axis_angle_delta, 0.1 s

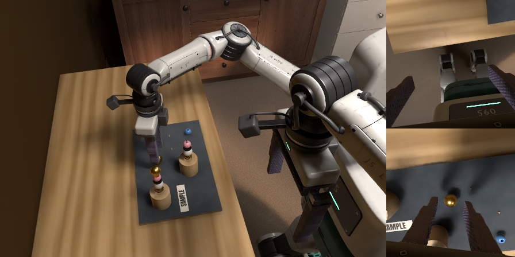R 524 -257 65, 0 0 -100, -26 -97 0, 44. L 295 76 279, 0 0 -100, 0 -100 0, 128. Base. Camera 490 364 807, -8 -68 -73, -99 16 -4

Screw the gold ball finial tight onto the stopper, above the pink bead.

right position: 0.0 0.0 -2.1; rotation: -0.08 0.90 -0.42 0.1
left position: 0.0 0.0 0.0
